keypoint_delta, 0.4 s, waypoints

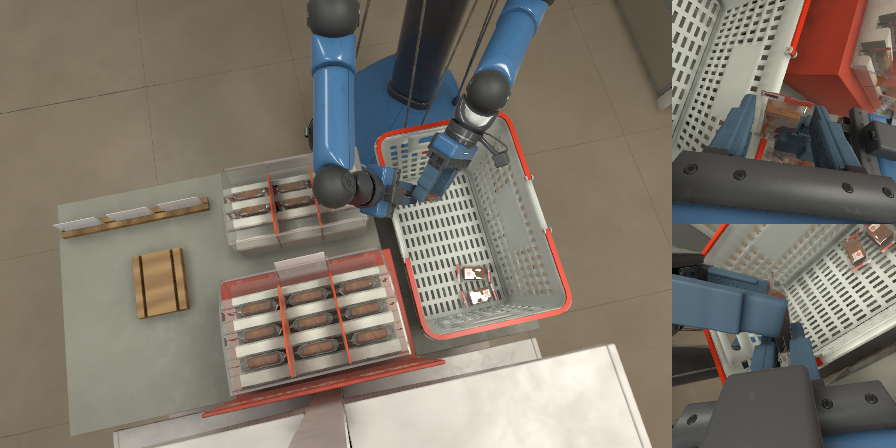R 151 911 316, 70 69 18, -15 40 -91, 16. L 188 895 312, -40 63 -66, -65 -71 -29, 56. Base. Camera 1210, 0 96 27, 100 0 0

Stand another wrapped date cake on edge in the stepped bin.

R499498501497504494499500501 L516479521500500501501500501 B500500500
